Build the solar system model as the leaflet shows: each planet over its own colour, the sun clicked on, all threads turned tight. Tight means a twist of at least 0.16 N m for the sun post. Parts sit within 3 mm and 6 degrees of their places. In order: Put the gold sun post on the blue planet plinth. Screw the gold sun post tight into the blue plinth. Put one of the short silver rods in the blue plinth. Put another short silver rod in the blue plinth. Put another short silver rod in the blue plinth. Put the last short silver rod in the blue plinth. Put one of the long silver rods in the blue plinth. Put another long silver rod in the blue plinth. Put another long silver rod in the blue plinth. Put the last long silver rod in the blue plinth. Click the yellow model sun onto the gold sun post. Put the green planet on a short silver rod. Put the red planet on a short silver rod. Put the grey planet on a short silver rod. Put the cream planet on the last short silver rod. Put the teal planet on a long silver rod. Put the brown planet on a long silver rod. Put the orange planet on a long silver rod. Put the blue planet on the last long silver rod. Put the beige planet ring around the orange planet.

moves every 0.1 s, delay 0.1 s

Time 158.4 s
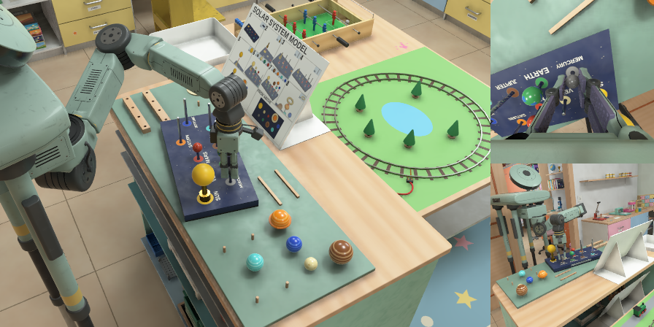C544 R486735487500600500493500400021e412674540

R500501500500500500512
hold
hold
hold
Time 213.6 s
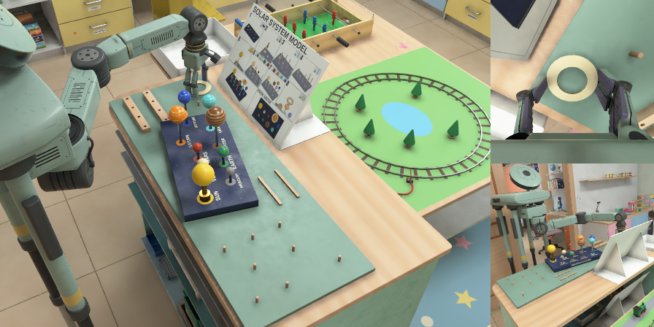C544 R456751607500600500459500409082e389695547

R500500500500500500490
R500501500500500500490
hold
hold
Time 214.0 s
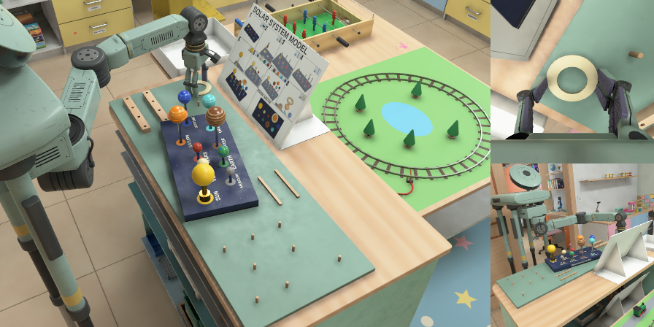C544 R456751607500600500459500409082e389695547

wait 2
R500488500
R500474500
R500458500
R500450500
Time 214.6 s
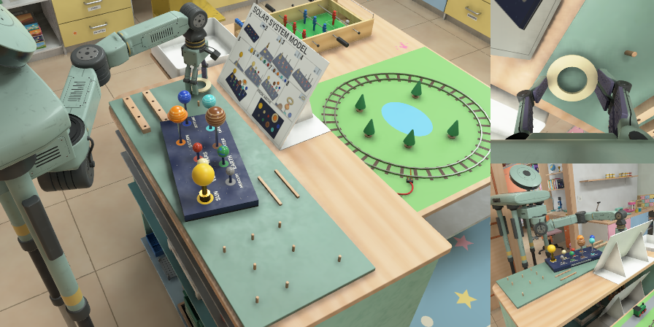C544 R456746607500600500459500409082e389692546

R500446499
R499446496
R498454485
R497462473
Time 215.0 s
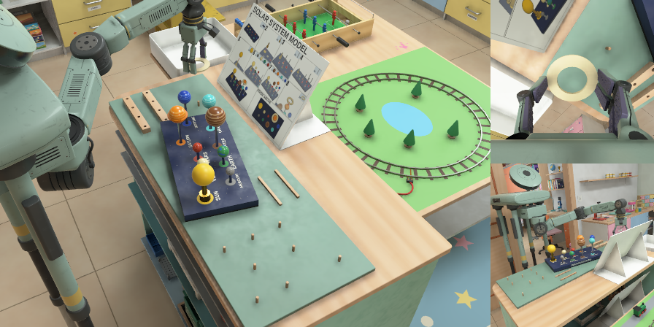C544 R456723605500600500459500409082e391679544

R496474459
R494485451
R494492446
R494494445
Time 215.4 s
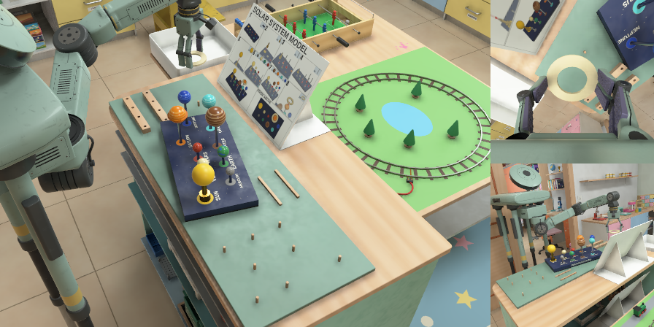C544 R455713591500600502459502409082e381675542

R494494445
R494494444
R494494444
R494494444498501500500
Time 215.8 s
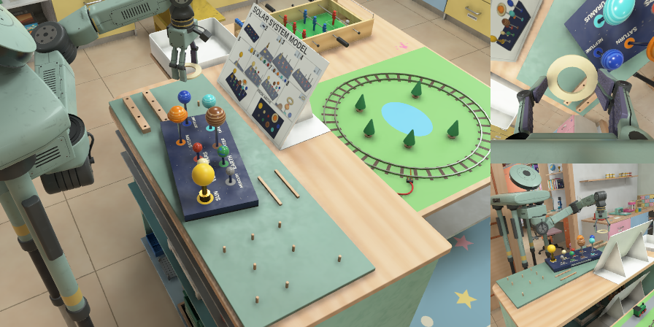C544 R452710568500600502459502409082e369672538

R494495446
R494495445
R495497445
R495501450
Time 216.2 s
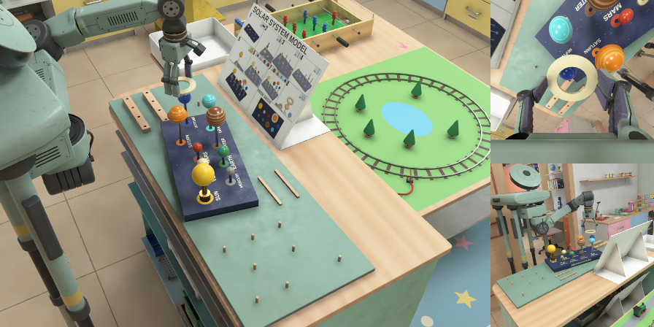C544 R449708545500600501458501409082e362668535

R496509461
R497515476
R499512489
hold
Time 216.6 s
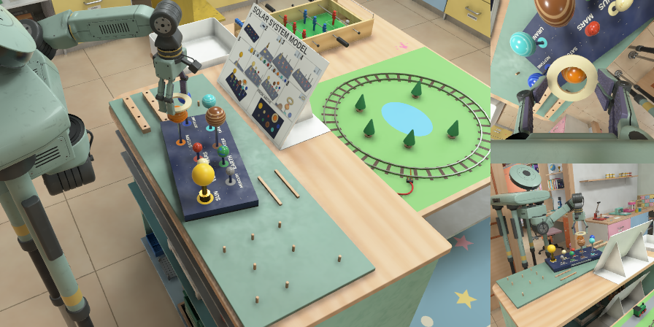C544 R448712529500600501458500409082e359668533

hold
hold
hold
R501501500
R501502500
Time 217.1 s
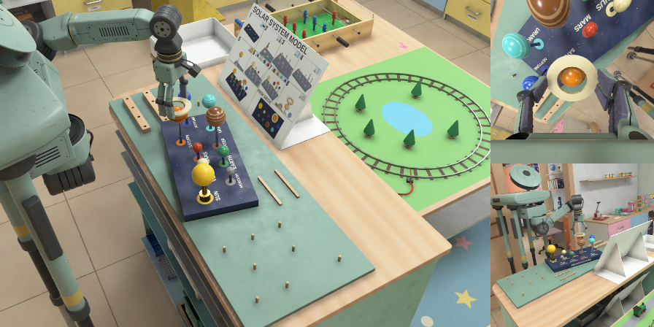C544 R448712528500600500458500409082e359668533

R501503500
R501504500
R501506500
R500506500
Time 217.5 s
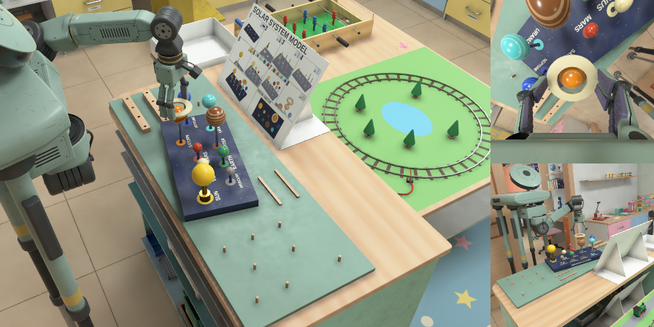C544 R448713528500600500458500409082e359669534

R500506500
R500506500
R500506500
R500506500
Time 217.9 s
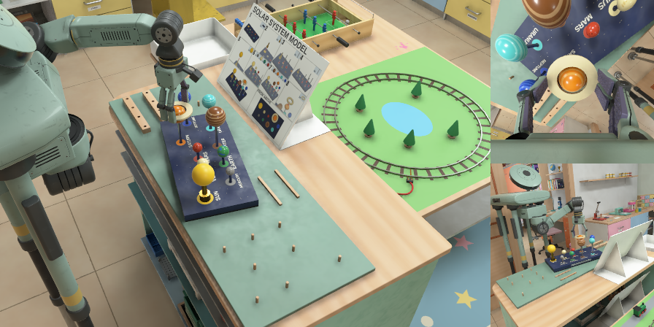C544 R448716528500600500458500409082e359670534

R500506500
R500506500
R500504500
hold
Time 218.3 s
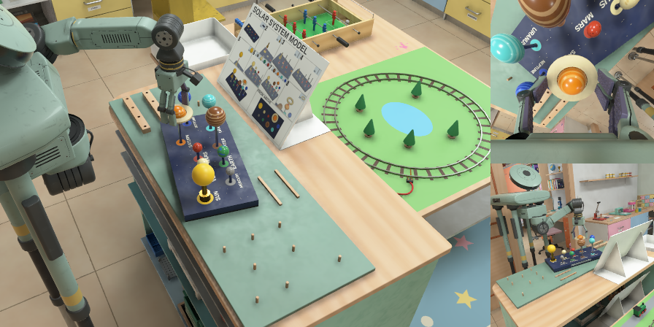C544 R448719528500600500458500409082e359671535

hold
R500501500500500500512
hold
hold
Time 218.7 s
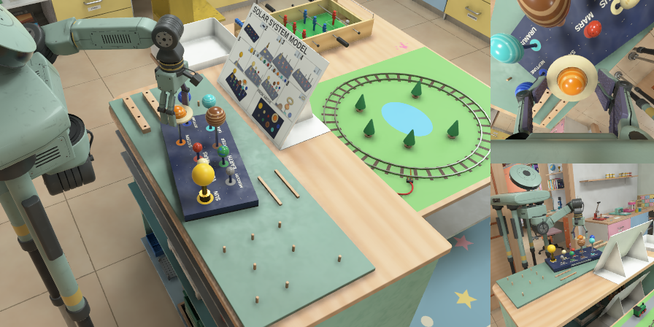C544 R448719528500600500458500409086e359671535

hold
hold
hold
R500494501
R500485500
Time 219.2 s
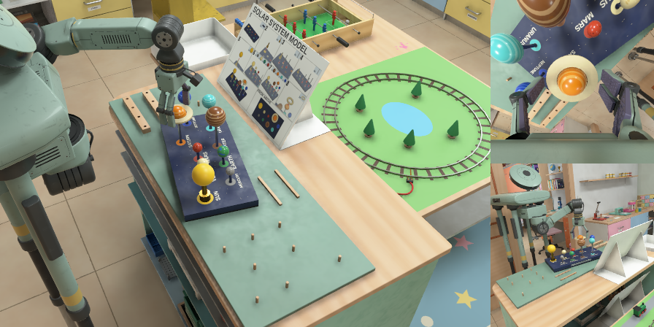C544 R448718529500600500458500409094e359671535

R500476500500500500526
R500469500
R500463500
R500457500
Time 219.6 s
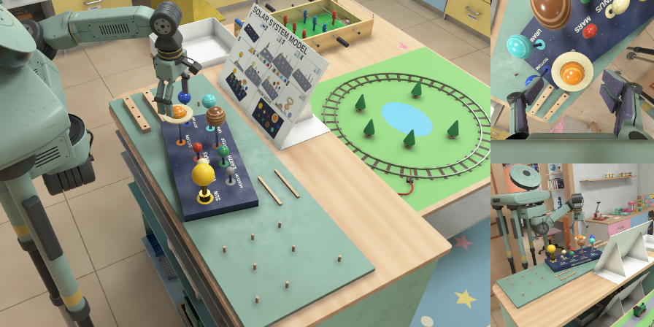C544 R448708529500600500458500409101e360667533

R500458500
R500467500
R500479499
hold
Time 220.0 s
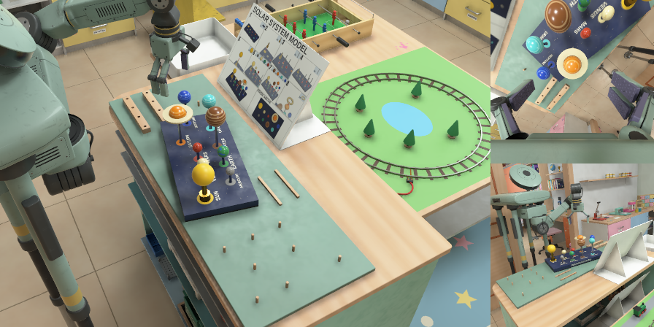C544 R448692528500600500458500409120e363660530

R500498500
hold
hold
hold
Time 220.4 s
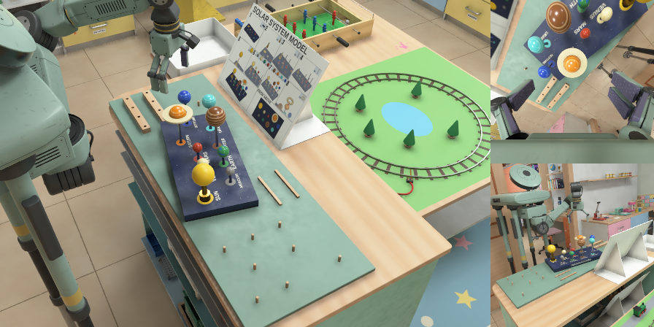C544 R448691528500600500458500409120e363660530

hold
hold
hold
hold
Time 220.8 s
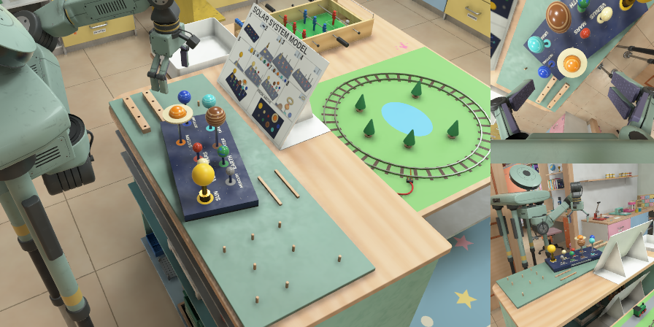C544 R448691528500600500458500409120e363660530

done
